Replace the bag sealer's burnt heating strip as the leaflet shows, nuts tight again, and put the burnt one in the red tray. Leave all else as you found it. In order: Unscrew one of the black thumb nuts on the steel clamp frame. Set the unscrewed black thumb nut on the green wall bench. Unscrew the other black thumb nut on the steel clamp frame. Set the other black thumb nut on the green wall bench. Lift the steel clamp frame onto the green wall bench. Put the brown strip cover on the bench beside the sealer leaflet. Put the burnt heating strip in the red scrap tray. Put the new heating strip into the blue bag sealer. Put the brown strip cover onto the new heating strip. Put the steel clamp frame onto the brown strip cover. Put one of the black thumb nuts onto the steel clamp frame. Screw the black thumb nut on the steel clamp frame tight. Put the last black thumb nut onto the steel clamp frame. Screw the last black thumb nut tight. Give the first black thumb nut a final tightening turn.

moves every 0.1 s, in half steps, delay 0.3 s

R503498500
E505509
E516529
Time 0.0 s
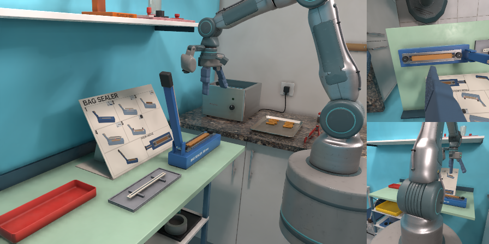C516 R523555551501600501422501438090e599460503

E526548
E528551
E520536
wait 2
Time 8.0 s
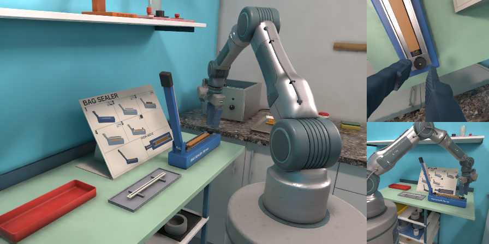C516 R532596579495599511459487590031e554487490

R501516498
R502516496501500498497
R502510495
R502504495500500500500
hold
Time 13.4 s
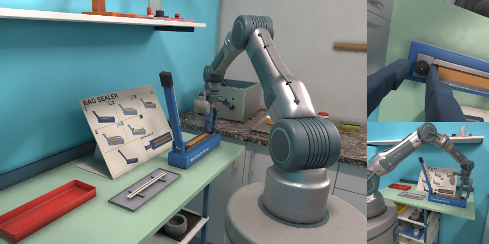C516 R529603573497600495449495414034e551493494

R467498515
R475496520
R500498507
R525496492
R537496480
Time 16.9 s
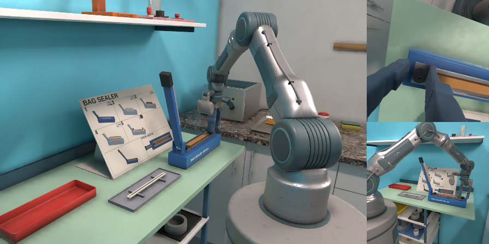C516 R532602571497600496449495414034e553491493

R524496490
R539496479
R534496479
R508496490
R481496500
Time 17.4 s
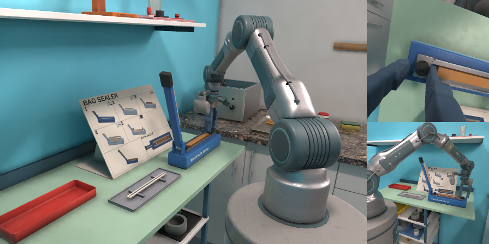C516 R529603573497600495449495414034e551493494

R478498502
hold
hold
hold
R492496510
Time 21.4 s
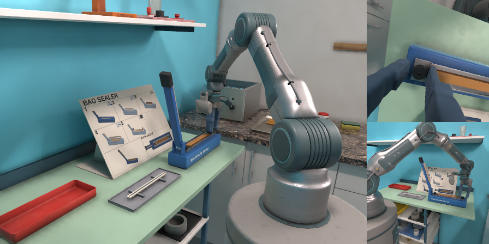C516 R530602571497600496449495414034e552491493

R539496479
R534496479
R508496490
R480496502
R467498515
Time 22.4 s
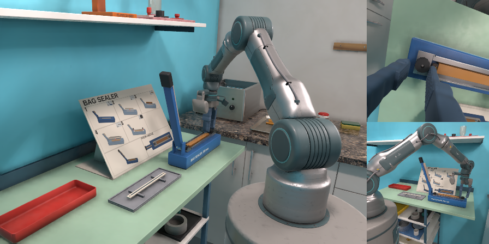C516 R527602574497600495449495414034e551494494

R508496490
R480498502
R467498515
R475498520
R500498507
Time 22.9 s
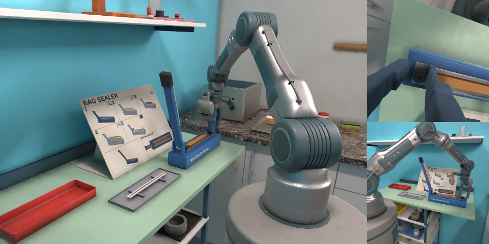C516 R533602570497600496449495414034e553490492

R524496490
R537496480
R534496479
R510496489
R480496502
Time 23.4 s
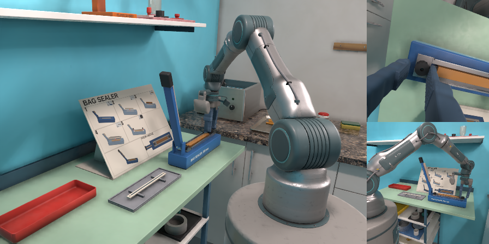C516 R529602573497600495449494414034e551493494

R467498515
R475498520
R501498506
R524496490
R537496480
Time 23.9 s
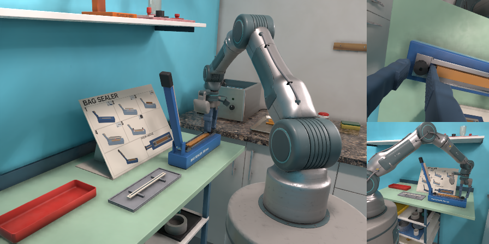C516 R529602572497600496449495414034e551492494

R534496479
R508496490
R480496502
R466498513
R474498518
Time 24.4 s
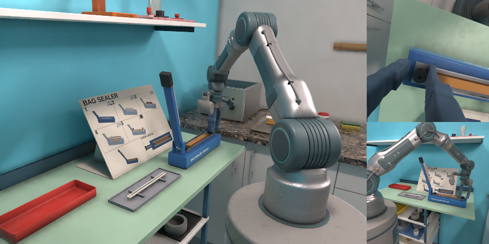C516 R533602570497600496449495414034e553491493

R501498509
R525496492
R539496479
R534496479
R507496489
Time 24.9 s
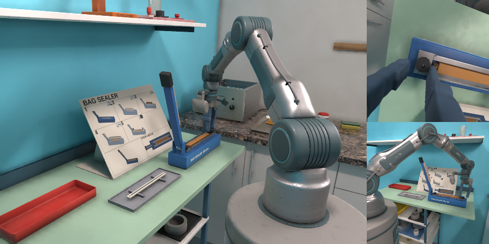C516 R528602573497600495449494414034e551494494

R481496500
R479498503
R493498500
hold
hold
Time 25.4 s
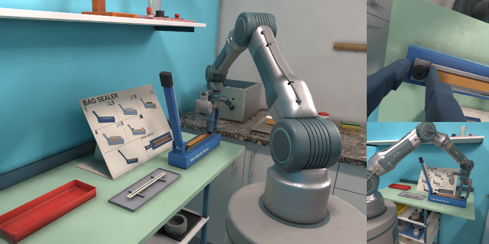C516 R531602571497600496449495414034e552491493

R493498509
R487498517
R501498509
R520496495
R532496483
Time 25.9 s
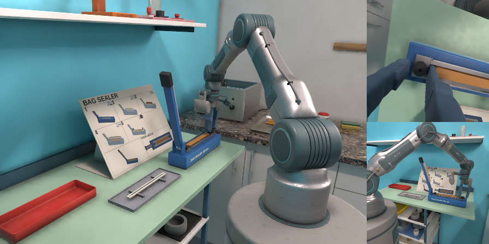C516 R529602572497600496449495414034e551492493

R529496482
R507496489
R484496500
R472496512
R480498517
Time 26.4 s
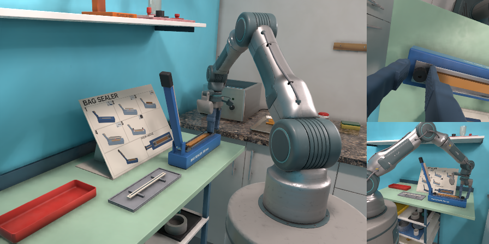C516 R532602571497600496449494414034e553491493

R502498508
R522496494
R532496483
R531496481
R505498490
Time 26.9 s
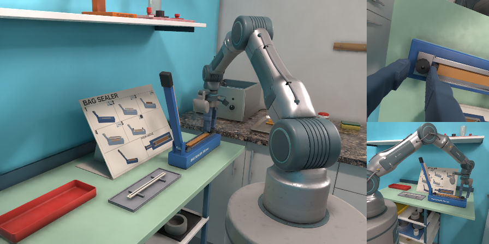C516 R528602573497600495449494414034e551493494

R483498499
R479498501
hold
hold
hold
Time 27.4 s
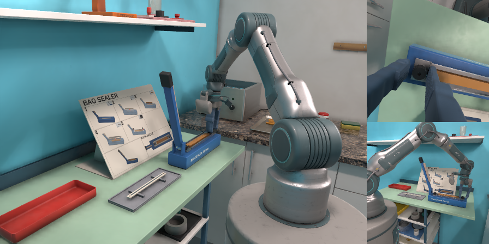C516 R530602571497600496449495414034e552491493

R506496499493478504497
R509494499485456507500
R511498499483448507500
R509502494484452504497
R505504494488470503500
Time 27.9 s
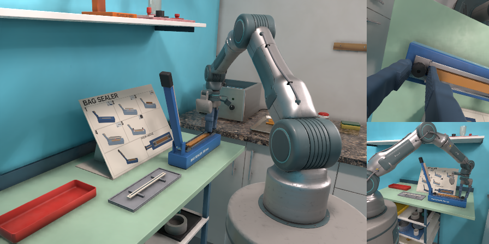C516 R530602571497600494454493411031e552492494

R502504500496488501491
R502502500500494500500
R504500497500484500500
R508500497500446500500
R514500499502410500500
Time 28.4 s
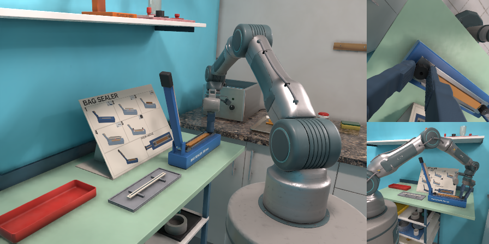C516 R531603571497598481487481403024e552499499

R514500500502390500500
R514500503500390498500
R512500503501412498500
R508500503501438498500
R506496500501468501500
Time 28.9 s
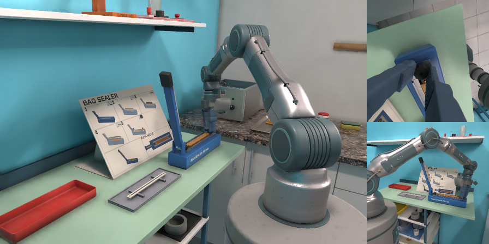C516 R533602572507598483542481411024e550500499

R504492499500490500500
hold
hold
R502496496
hold
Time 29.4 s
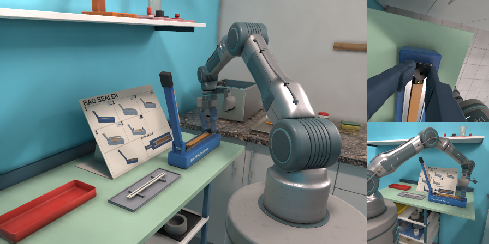C516 R535602573515598488579481441024e548498497

hold
hold
R502488499
R502478499
R503472500501498502500
R506472505
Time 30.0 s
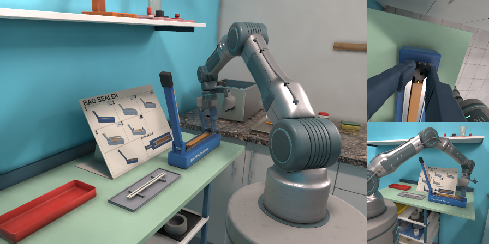C516 R535602572515598488578480441024e548498497

R515474516500496500500
R522480533500492500500
R531496549500488500500
R536514555500488500500
R531544542502490499500
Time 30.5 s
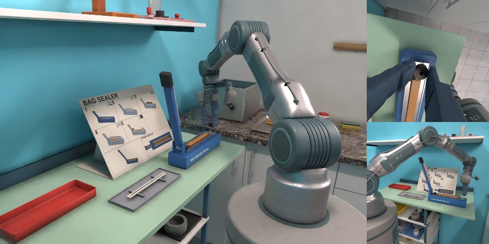C516 R536596574515598488579481442024e549497496

R518566524
R507570507
R502560499
R501546497
R501534497
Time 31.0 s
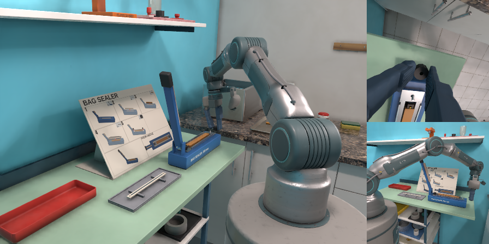C516 R543606586517598489584480450024e551509505

R502526496
R502520496
R503514498
R502510499
R501504497
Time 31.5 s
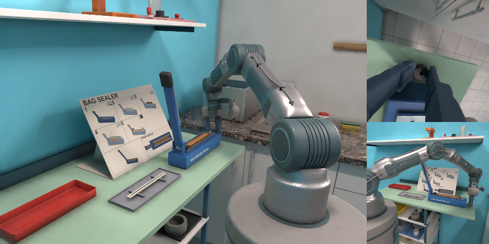C516 R543616586517598490584481450024e551515507

R501500497
hold
hold
R502500496500500500510
R502500496500500500507
hold
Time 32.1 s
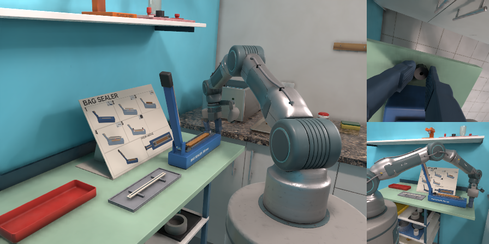C516 R543619586517598490584481449024e551516508

R502498496
hold
hold
hold
hold
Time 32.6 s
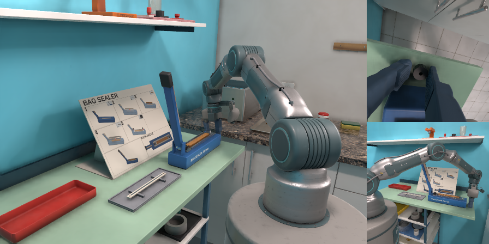C516 R543619586517598490584480450031e551516508

R502482499
R502468499
R501456497
R502450496
R501438497
R499426494
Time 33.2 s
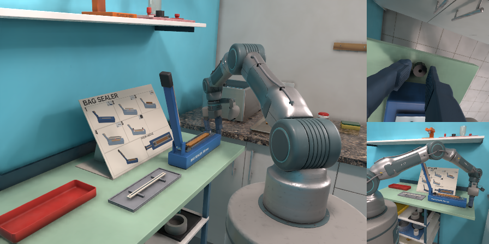C516 R543615586517598490584481449031e551515507

R484430470499506503500
R468442440498514504500
R451464415498520504500
R441484402498524504500
R440496398498524504500
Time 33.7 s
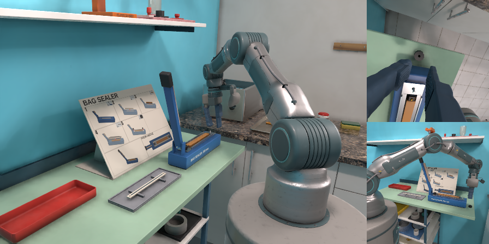C516 R541599582515598490583482447031e551505502

R440498397497526505500
R440498396497526505500
R439498397498526507500
R440496400499524507500
R444496402499524504500
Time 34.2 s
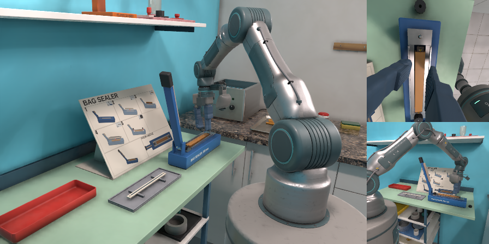C516 R525596557509599486570484430031e547488488

R449498412499522504500
R455498422498520506500
R463496435498516503500
R471496447498512503500
R475498456498510503500
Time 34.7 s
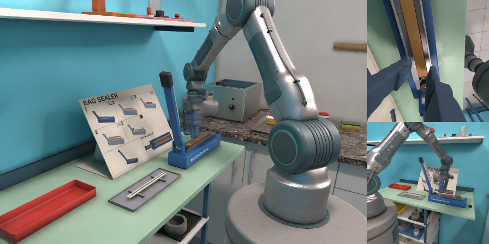C516 R510596532502599486554487417031e543476474

R481498464501508503500
R490496479499504502500
R499496493499502502500
R503498499
hold
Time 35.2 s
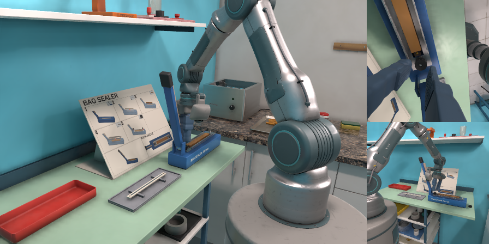C516 R503596520498599486546488412031e541472467

R502500496
R501510498
R501520498
R501524498
R502522496
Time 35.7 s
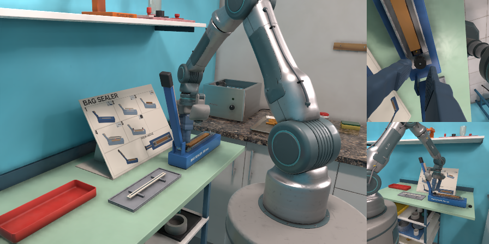C516 R503597520498599485545488412031e541472466

R502518496
R504514497500498500497
R503510499
R501506503
hold
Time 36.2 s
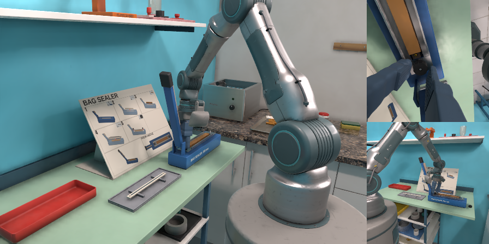C516 R502603520498599485545488412031e540474469

hold
R501498498500500500488
hold
hold
hold
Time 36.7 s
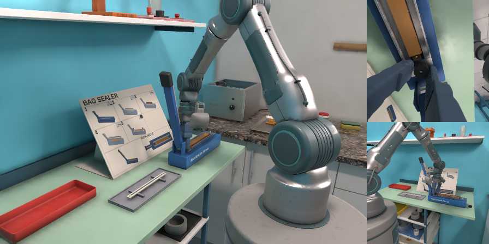C516 R502604520498599485546488412025e539475470

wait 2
R507498499502464501500
R512498499502426501500
R513498501502410501500
R511498502501410501500
R510498502501420502500
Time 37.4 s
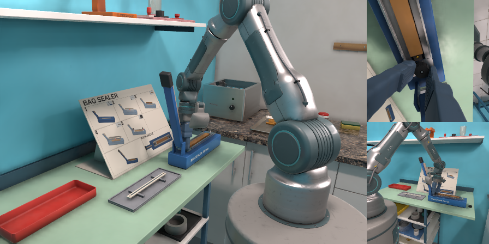C516 R503604520499599485554487417024e539476470

R508498502501434502500
R504498500501462502500
R504498499500486500500
hold
hold
